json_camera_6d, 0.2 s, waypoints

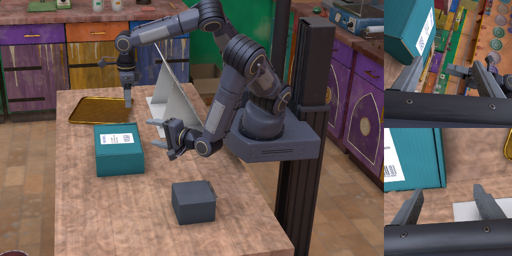R -239 -103 1930, -2 90 43, -19 -43 88, 70. L -128 14 1708, -80 -15 58, -17 -87 -47, 70. Base. Camera 923, 2 -90 -44
{"right": {"position": [-0.239, -0.103, 1.930], "rotation": [-0.982, 0.064, -0.179, -0.189, -0.428, 0.884], "gripper": 0.070}, "left": {"position": [-0.128, 0.014, 1.708], "rotation": [-0.575, 0.473, -0.668, -0.174, -0.868, -0.465], "gripper": 0.070}, "base": [0.000, 0.000, 0.000]}

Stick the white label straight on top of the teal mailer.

{"right": {"position": [-0.244, -0.128, 1.959], "rotation": [-0.982, 0.066, -0.178, -0.189, -0.433, 0.882], "gripper": 0.070}, "left": {"position": [-0.128, 0.014, 1.708], "rotation": [-0.575, 0.473, -0.668, -0.174, -0.868, -0.466], "gripper": 0.070}, "base": [0.000, 0.000, 0.000]}
